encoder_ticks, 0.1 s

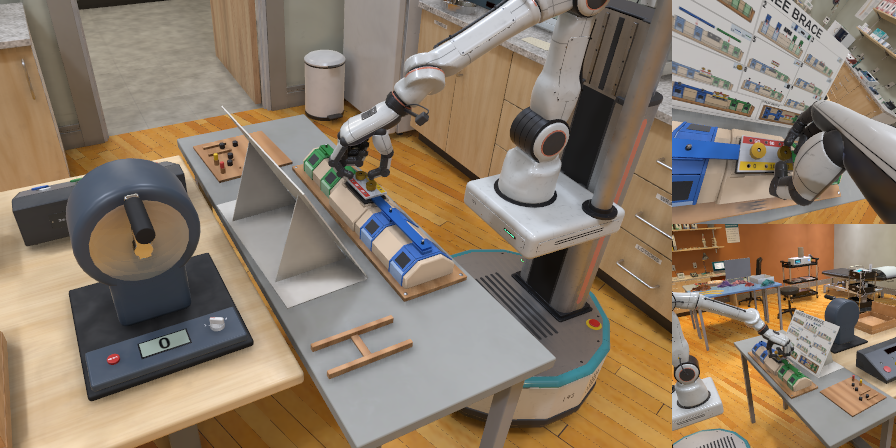R joints 4 -10 127 -32 34 28, 550 -55 91, 0 1 -100, 92 -40 0, 17, tips 24 39 155, 24 93 157, 9 61 105, -14 57 94, -31 56 84. Torso joints 321. Base. Camera 1108 1013 825, -34 -73 -59, -91 41 2
2092,1934,3498,1685,2432,2370,17,24,39,155,24,93,157,9,61,105,-14,57,94,-31,56,84,321,0,0,2048

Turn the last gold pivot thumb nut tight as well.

2134,1931,3500,1870,2386,2114,17,24,40,155,24,94,157,9,61,105,-15,57,94,-30,55,84,321,0,0,2048
